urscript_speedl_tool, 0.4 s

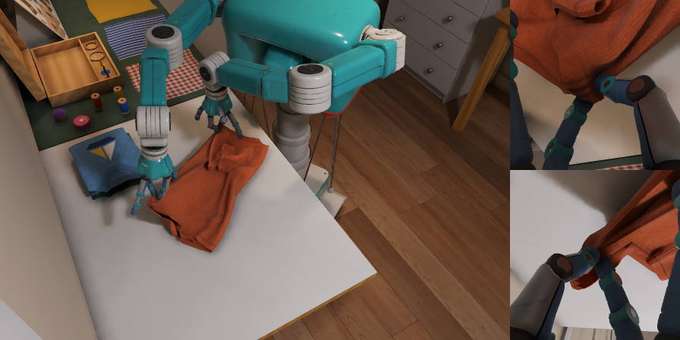R -243 864 661, -11 98 -17, 87 2 -49, 0, tips 0 -4 125, 75 0 122, 0 8 128, -81 0 120. L -105 904 941, -2 100 1, -50 0 -87, 3, tips 0 8 123, 76 0 122, 0 -8 123, -76 0 122. Base. Camera 982, 0 76 65, 100 0 0

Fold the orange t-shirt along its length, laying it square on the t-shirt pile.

speedl(in_tool([-0.023, -0.004, -0.109, 0.00, -0.03, -0.05]), a=5) # right
rq_move(255) # right
set_thumb([0.000, 0.000, 0.000]) # right
set_index([0.000, 0.000, 0.000]) # right
set_middle([0.000, 0.000, 0.000]) # right
set_ring([0.000, 0.000, 0.000]) # right
speedl(in_tool([0.032, -0.011, -0.086, -0.01, 0.04, -0.04]), a=5) # left
rq_move(255) # left
set_thumb([0.000, 0.000, 0.000]) # left
set_index([0.000, 0.000, 0.000]) # left
set_middle([0.000, 0.000, 0.000]) # left
set_ring([0.000, 0.000, 0.000]) # left
set_base([0.000, 0.000, 0.000])
